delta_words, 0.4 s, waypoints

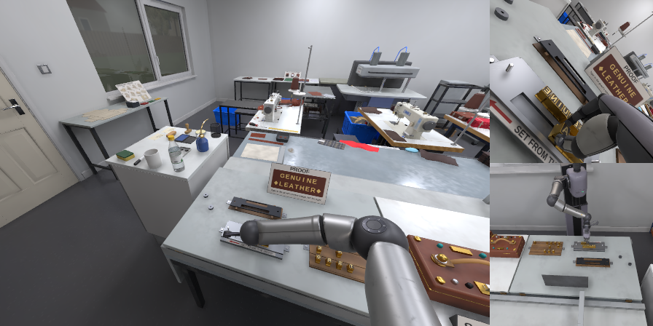R 41 625 396, 1 100 1, 33 -1 94, 5, tips 13 26 104, 14 50 106, 5 38 53, -8 36 47. Base. Camera 673, 0 57 82, 100 0 0

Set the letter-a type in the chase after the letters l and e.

R right 5 down 10 near 1 cw 1 close 5t502509498i501490497m500500500r500501500 B500500500
